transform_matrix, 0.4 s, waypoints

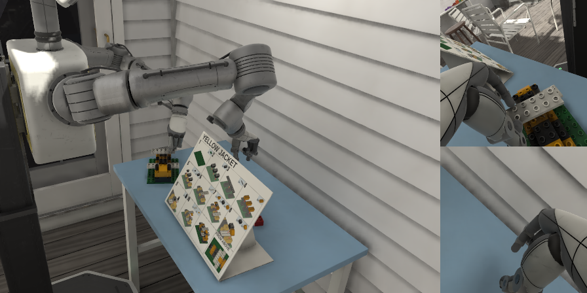R 629 -136 903, 0 0 -100, 98 18 0, 26, tips 14 21 134, 16 80 135, 7 47 80, -11 44 71. L 468 140 847, -15 7 -99, 42 91 0, 13, tips 16 -31 122, 18 -71 123, 7 -48 69, -11 -46 61. Base. Camera -99 -1097 1572, 49 74 -46, 85 -52 6
right matrix: -0.180 0.984 -0.001 0.629 0.984 0.180 0.002 -0.136 0.002 -0.001 -1.000 0.903; gripper: 0.026; thumb: 0.014 0.021 0.134; index: 0.016 0.080 0.135; middle: 0.007 0.047 0.080; ring: -0.011 0.044 0.071
left matrix: -0.895 0.420 -0.150 0.468 0.415 0.908 0.065 0.140 0.164 -0.004 -0.987 0.847; gripper: 0.013; thumb: 0.016 -0.031 0.122; index: 0.018 -0.071 0.123; middle: 0.007 -0.048 0.069; ring: -0.011 -0.046 0.061
base: 0.000 0.000 0.000

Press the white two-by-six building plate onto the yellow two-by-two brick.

right matrix: -0.180 0.984 -0.001 0.629 0.984 0.180 0.002 -0.136 0.003 0.000 -1.000 0.902
left matrix: -0.894 0.422 -0.150 0.467 0.417 0.907 0.064 0.140 0.163 -0.006 -0.987 0.846; gripper: 0.000; thumb: 0.016 -0.035 0.121; index: 0.018 -0.066 0.122; ring: -0.011 -0.045 0.062
